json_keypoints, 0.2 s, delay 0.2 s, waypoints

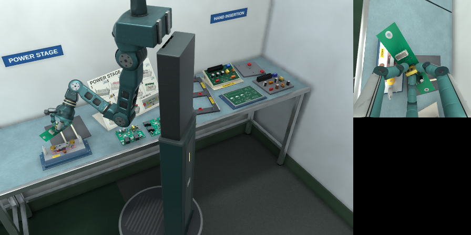R 486 96 162, 53 12 -84, 37 -92 10, 18, tips 0 -18 152, 15 9 151, -15 9 152. Base. Camera -454 1007 1145, 25 -74 -62, -95 -32 -1
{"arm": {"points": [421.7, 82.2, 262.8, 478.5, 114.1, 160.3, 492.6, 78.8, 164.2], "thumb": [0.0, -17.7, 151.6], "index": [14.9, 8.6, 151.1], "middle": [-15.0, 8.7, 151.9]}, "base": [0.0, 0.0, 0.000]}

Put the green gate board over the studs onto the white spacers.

{"arm": {"points": [434.3, 101.4, 272.7, 472.4, 124.0, 160.5, 474.2, 99.9, 158.9], "thumb": [0.0, -3.0, 143.6], "index": [-0.9, -1.3, 141.3], "middle": [3.0, -5.3, 139.9]}, "base": [0.6, 0.0, 0.000]}
